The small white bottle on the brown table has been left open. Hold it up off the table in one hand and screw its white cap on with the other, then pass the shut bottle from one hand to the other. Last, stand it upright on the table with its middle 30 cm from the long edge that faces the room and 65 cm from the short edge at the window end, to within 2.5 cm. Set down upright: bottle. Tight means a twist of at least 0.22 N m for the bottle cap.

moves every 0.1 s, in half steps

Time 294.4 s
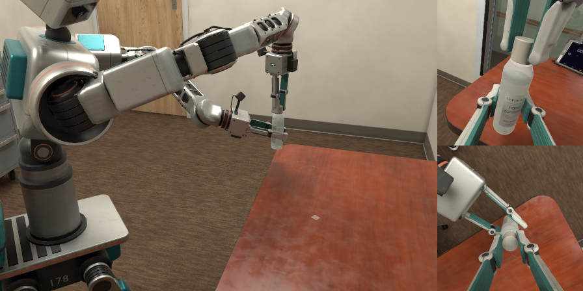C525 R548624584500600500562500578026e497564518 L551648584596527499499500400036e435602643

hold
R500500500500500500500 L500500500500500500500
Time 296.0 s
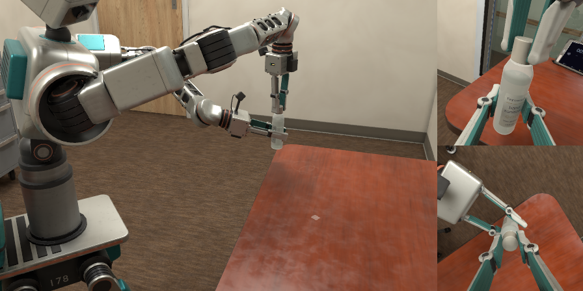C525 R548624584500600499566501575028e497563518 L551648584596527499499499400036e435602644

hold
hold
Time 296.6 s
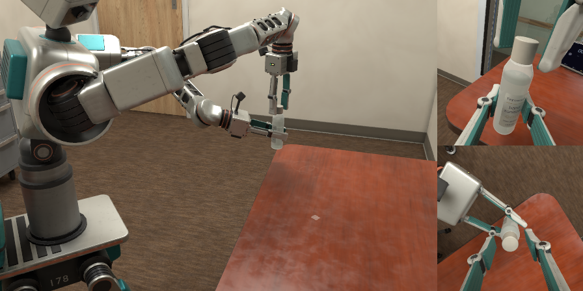C525 R548624584500600499567501575054e497563518 L551648584596527500500499400036e435602643

R500512500500492500500
R500526500500482500500
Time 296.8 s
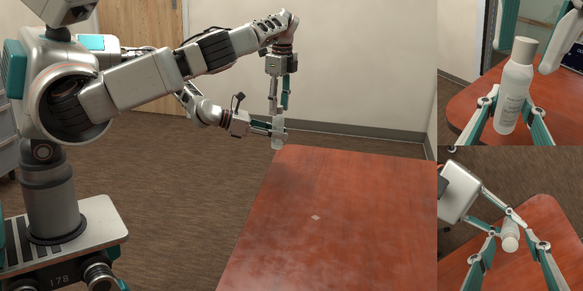C525 R548626584500600499564501577054e497564518 L551648584596527499499499400036e435602643

R500536500502476500500
R500542500502472500500
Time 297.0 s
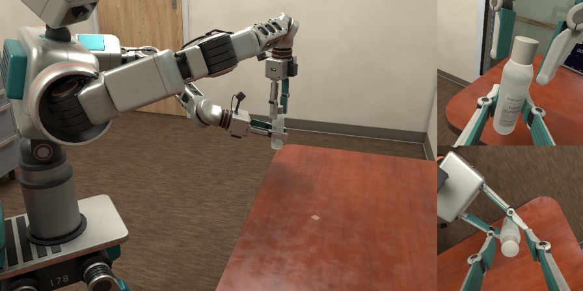C525 R548629584500600500558500582054e498566517 L551648584596527499499499400036e435602643

R500540500502472500500
R500532500500476500500
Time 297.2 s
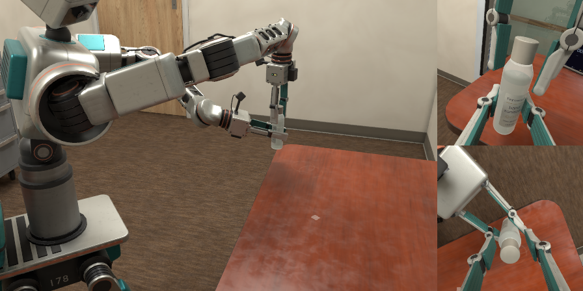C525 R548633584500600500550500587054e499568516 L551648584596527499499499400036e435602643

R500522500500482500500
R500512500
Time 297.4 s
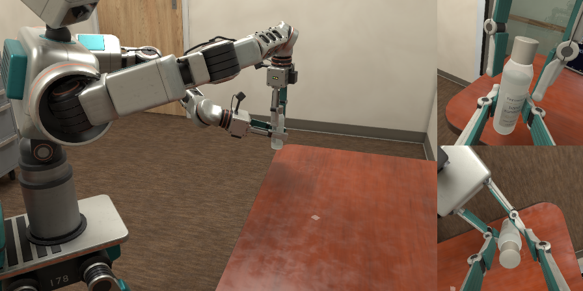C525 R548635584500600500546500589054e499570516 L551648584596527499499499400036e435602643

hold
hold
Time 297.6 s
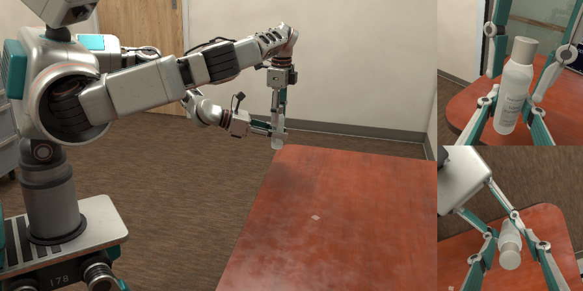C525 R548635584500600500545500589054e499570516 L551648584596527499499499400036e435602643

R498500500500500500473
hold
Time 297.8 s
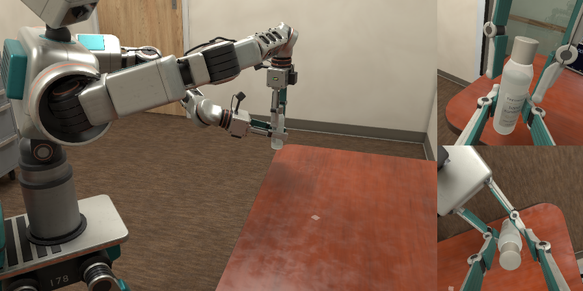C525 R548635584500600500545500589050e499570516 L551648584596527499499499400036e435602643

hold
hold
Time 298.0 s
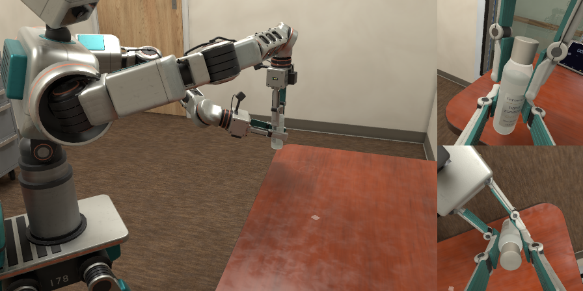C525 R548635584500600500545500589037e499570515 L551648584596527499499500400036e435602643

hold
hold
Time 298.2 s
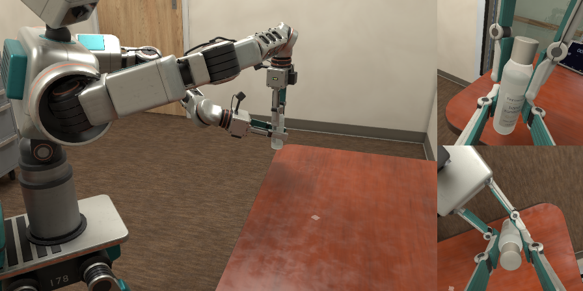C525 R548635584500600500545500589037e499570515 L551648584596527499499499400036e435602643

L498500500500500500540
L498500500500500500540
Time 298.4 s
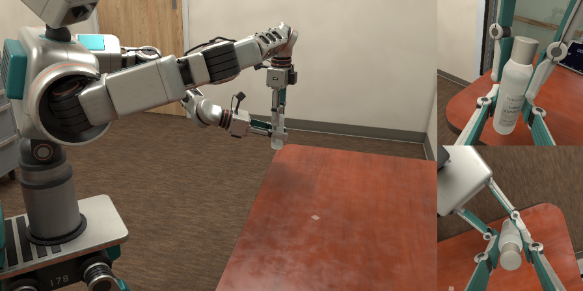C525 R548635584500600500545500589037e499570515 L551648584596527499499499400045e435602643

L500500500500500500540
L500500502500500500524
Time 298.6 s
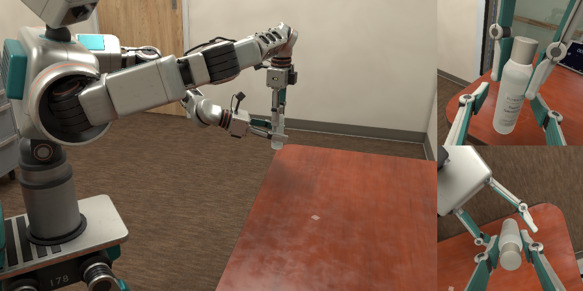C525 R548635584500600500545500589037e499570515 L551648584596527499499499400076e435602643

hold
hold
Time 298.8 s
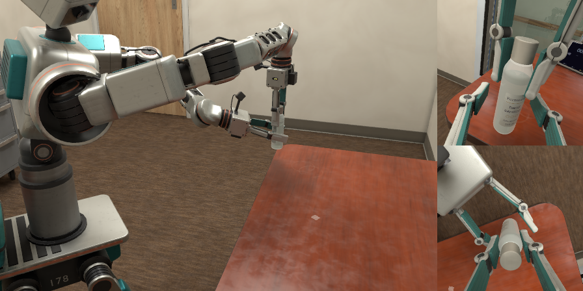C525 R548635584500600500545500589037e499570515 L551648584596527499499499400076e435602644

L496498501
L488496500
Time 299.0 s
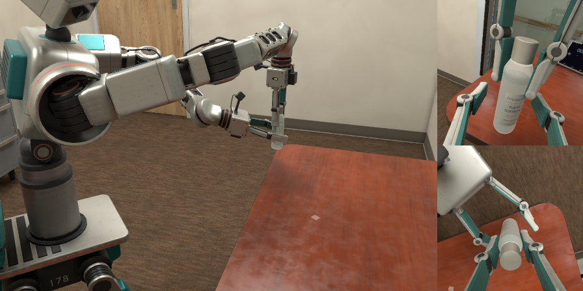C525 R548635584500600500545500589037e499570515 L551648584596527499499500400081e435602644

L472492500
L451486499
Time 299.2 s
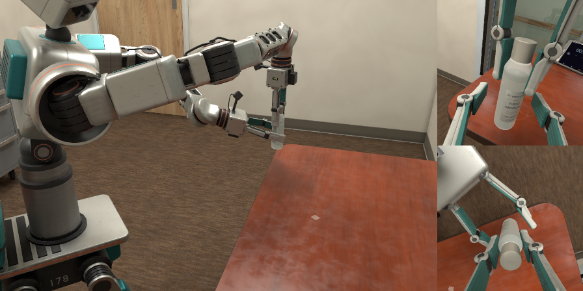C525 R548635584500600500545500589037e499570515 L548647584596527499499499400081e434602645

R501500494 L431480500
R504500483 L415476502
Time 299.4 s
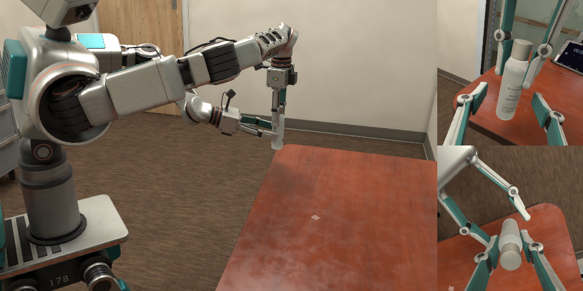C525 R548635584500600500545500589037e499570515 L541645584596527499499499400081e433601650

R509500462 L411476500e485490551
R515500437 L417476502
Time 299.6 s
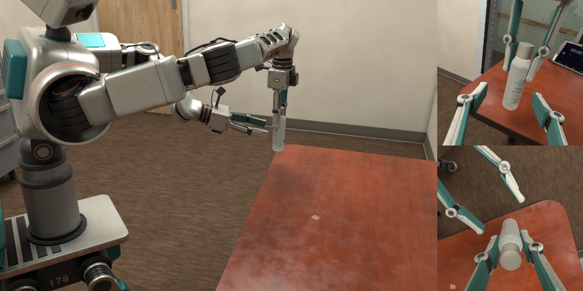C525 R549635580500600500545500589037e500570513 L533643584596527499499499400081e432600655

R522500410 L433482499
R525500391 L453488499
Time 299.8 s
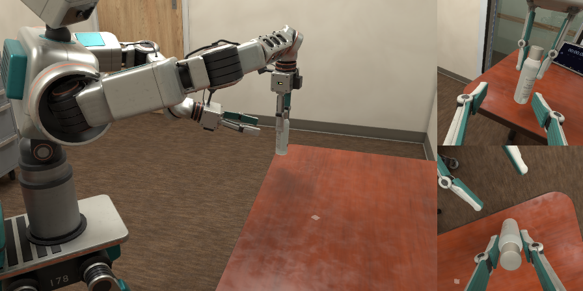C525 R551635572500600500545500589037e501570506 L527641584596527499499499400081e431600658

R528500381500498502500 L472494500
R527502377
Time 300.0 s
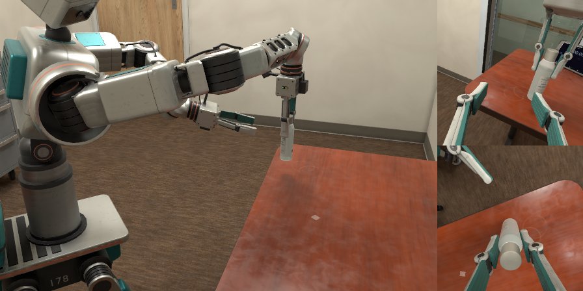C525 R554635561500600501544499590037e501570497 L525641584596527499499499400081e430600659

R527502377
R527502377 L500500500
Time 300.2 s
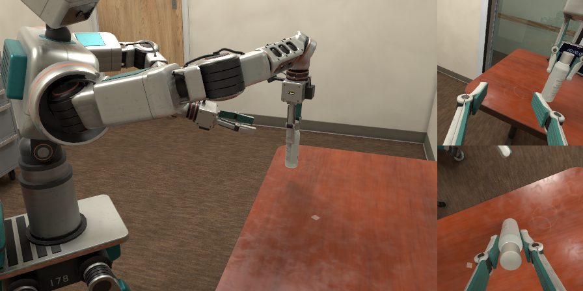C525 R556636550500600501544499590037e501571488 L524641584596527499499499400081e430600660

R527502377498498500500
R529502377
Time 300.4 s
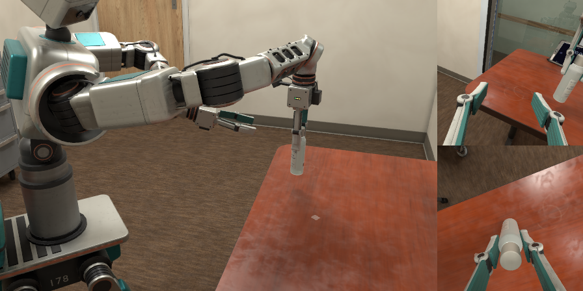C525 R558636541500600501544500590037e500572480 L525641584596527499499499400081e430600660

R529502377
R527502377
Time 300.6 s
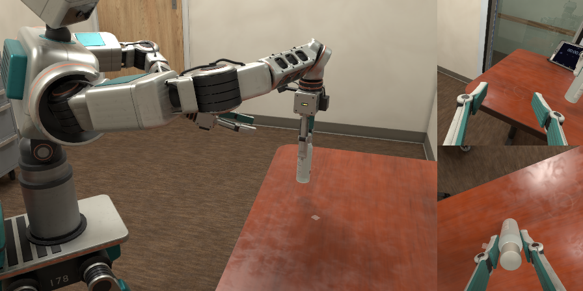C525 R561636527500600500543500590037e498573473 L525641584596527499499499400081e430600660

R527502377500500500500
R527502377500498500500
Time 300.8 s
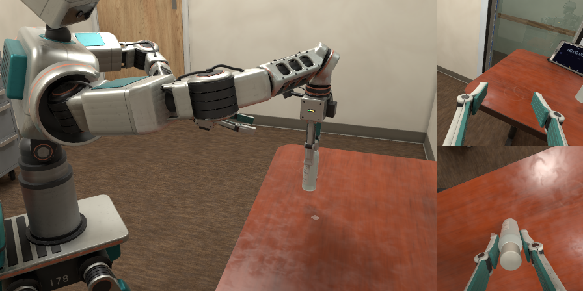C525 R564636516500600501543500590037e497575467 L525641584596527499499499400081e430600660

R529502377
R529504377
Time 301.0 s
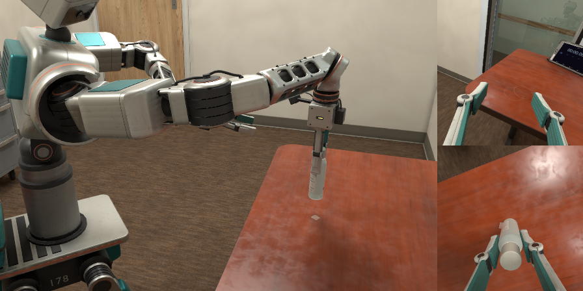C525 R566637505500600501542500591037e495576462 L525641584596527499499499400081e430600660

R527502377
R527502379
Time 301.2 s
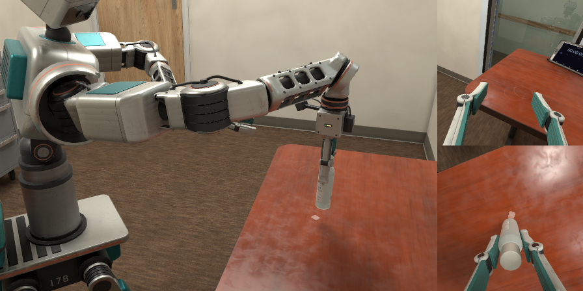C525 R569637493500600501542500591037e493578458 L525641584596527499499499400081e430600660

R527502377498498498500
R527502377
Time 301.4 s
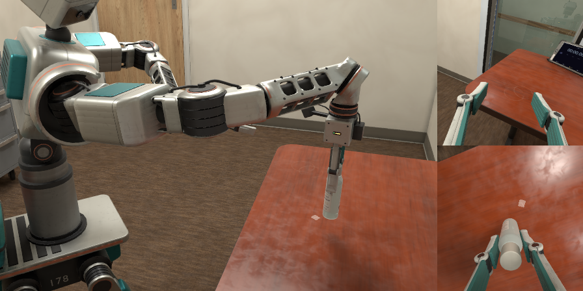C525 R571637482500600501542500591037e492579455 L525641584596527499499499400081e430600660

R529502377
R527502377e502502500
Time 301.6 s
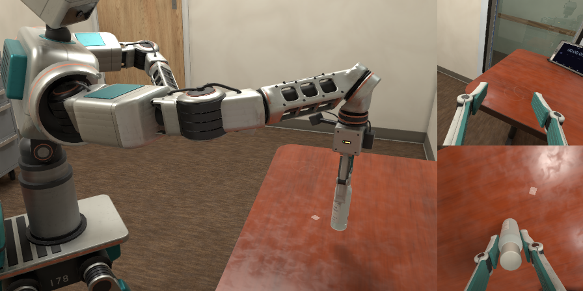C525 R574637471500600501542500591037e492580454 L525641584596527499499499400081e430600660

R528502381500498500500
R526504385
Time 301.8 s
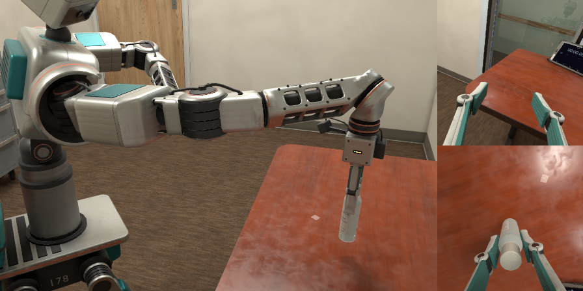C525 R576638460499600501541499591037e492580455 L525641584596527499499499400081e430600660

R525510402
R520518425
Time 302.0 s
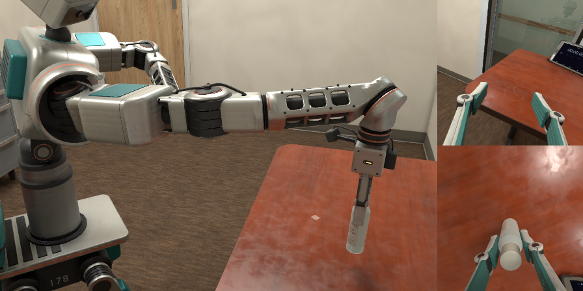C525 R578639451499600502541499591037e495581459 L525641584596527499499500400081e430600660

R513526452
R509534477
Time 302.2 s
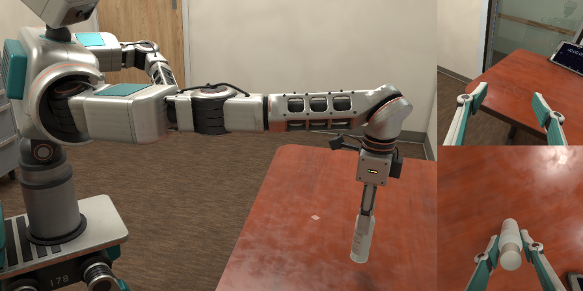C525 R579642447499600501541499591037e497583465 L525641584596527499499499400081e430600660

R505540491
R502538498
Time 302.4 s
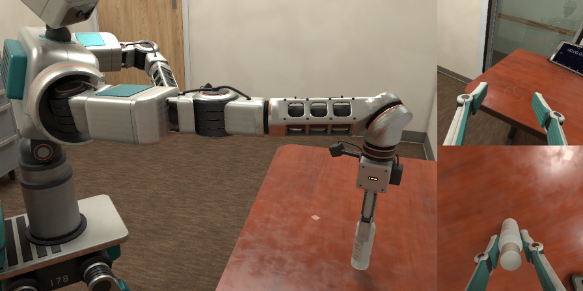C525 R579644446499600500541500591037e498585467 L525641584596527499499499400081e430600660

R500530500
R500520502
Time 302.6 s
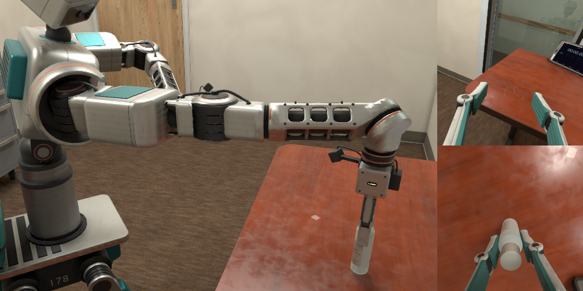C525 R579648446500600500541500591037e497586465 L525641584596527499499499400081e430600660

R500512500
R500506500
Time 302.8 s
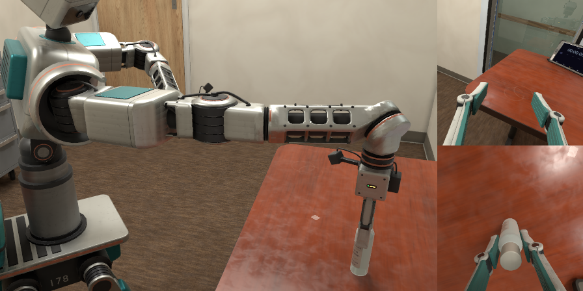C525 R579649446500600500541500591037e497587464 L525641584596527499499499400081e430600660

hold
hold
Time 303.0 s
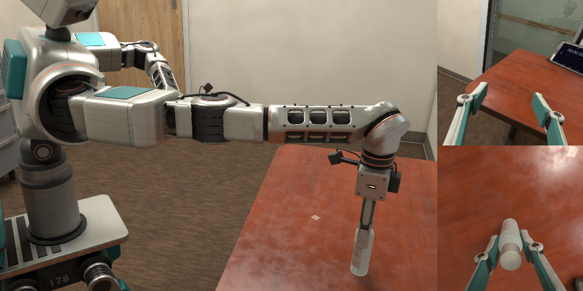C525 R579649446500600501541500591037e497587464 L524641584596527499499499400081e430600660

hold
hold
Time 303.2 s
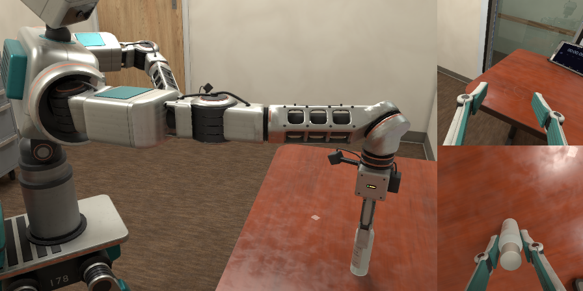C525 R579649446500600501541500591037e497587464 L524641584596527499499499400081e430600660

R502502500500500500540
R502502500500500500540
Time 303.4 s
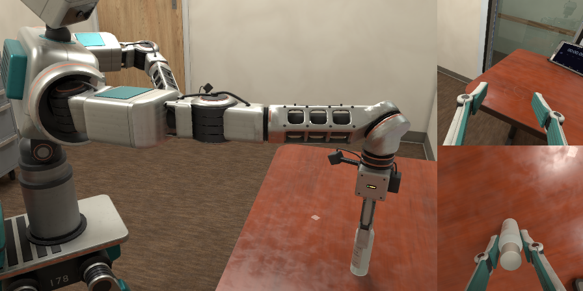C525 R579649446500600501541499591037e497587464 L524641584596527499499499400081e430600660

R500502500498500500540
R500502500498500500540
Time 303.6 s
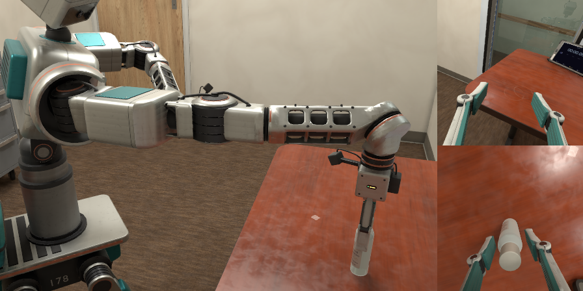C525 R580649446500600500541500591068e497587464 L525641584596527499499499400081e430600660

R500498500500500500525
hold
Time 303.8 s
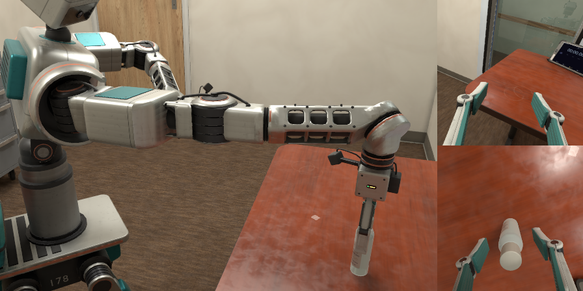C525 R579649446500600500541500591080e497587464 L524641584596527499499499400081e430600660

R500494502
R500484500
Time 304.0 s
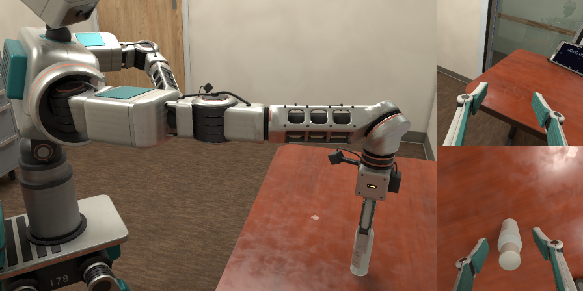C525 R580649446500600500541500591080e497587464 L525641584596527499499499400081e430600660

R500462498
R500438500
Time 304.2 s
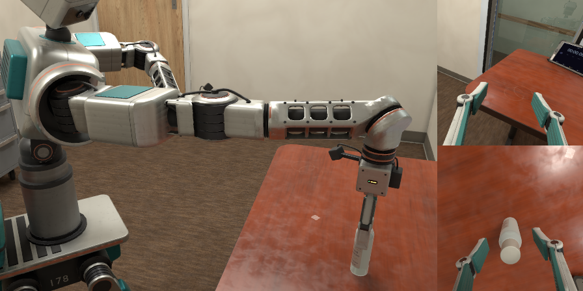C525 R580645446500600501541500591080e498586465 L525641584596527499499500400081e430600660

R496422503
R491418505e488456490
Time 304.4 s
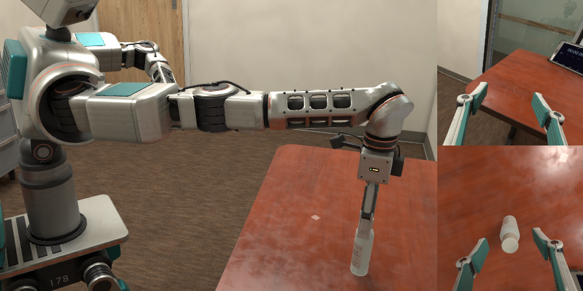C525 R580639446500600501541499591080e499583469 L525641584596527499499499400081e430600660

R484420504e476458461
R475424506
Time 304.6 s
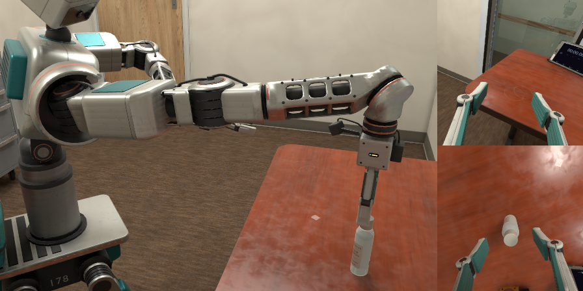C525 R578630447500600500541500591080e497578465 L524641584596527499499499400081e430600660

R465428511
R463440511
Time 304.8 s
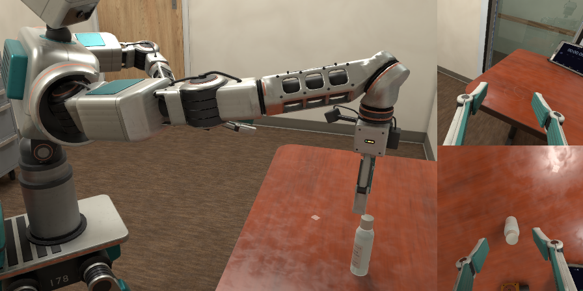C525 R575623448500600500541500591080e493575459 L525641584596527499499499400081e430600660

R467458509
R479476507
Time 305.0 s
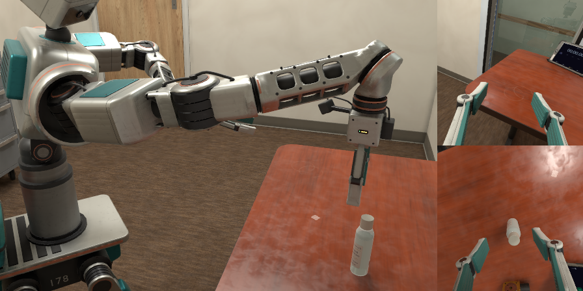C525 R572620449500600500541500591080e490574453 L524641584596527499499499400081e430600660

hold
hold
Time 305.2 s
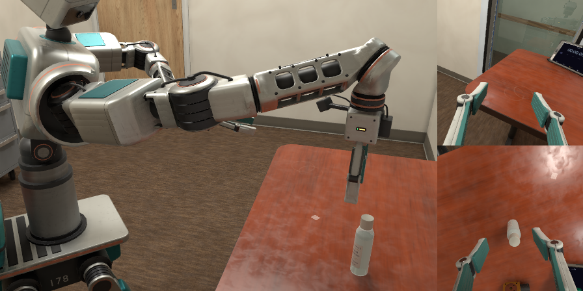C525 R571619449500600500541500591080e489574451 L525641584596527499499499400081e430600660

hold
R500500500500500500500
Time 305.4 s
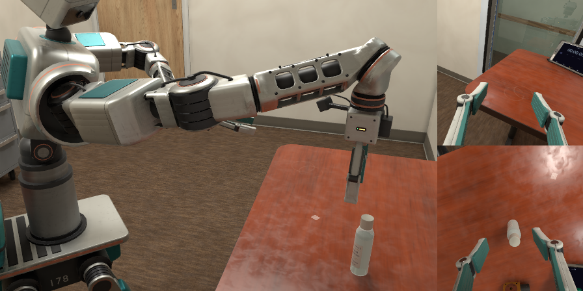C525 R571619449500600500541500591080e489573452 L525641584596527499499499400081e430600660

hold
hold
